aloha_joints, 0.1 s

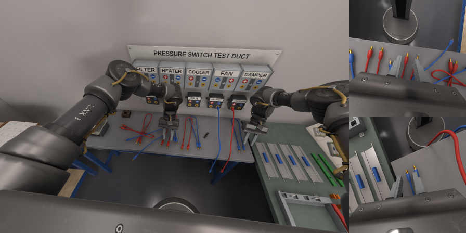R joints 91 28 -135 63 -70 39 -49, 503 -384 921, -44 7 -90, 17 99 -1, 28. L joints 93 -3 -131 68 -63 41 -24, 483 83 931, -45 4 -89, 9 100 0, 32. Torso joints 837. Base. Head 6 49. Camera 128 7 1531, 66 7 -75, 10 -100 0
[1.615, -0.057, -2.284, 1.193, -1.102, 0.720, -0.426, 0.29, 1.595, 0.491, -2.362, 1.103, -1.222, 0.678, -0.847, 0.25, 0.837, 0.000, 0.000, 0.000, 0.099, 0.851]

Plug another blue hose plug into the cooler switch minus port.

[1.549, -0.083, -2.277, 1.106, -1.157, 0.697, -0.531, 0.29, 1.564, 0.463, -2.381, 1.064, -1.208, 0.683, -0.890, 0.25, 0.840, 0.000, 0.000, 0.000, 0.099, 0.850]
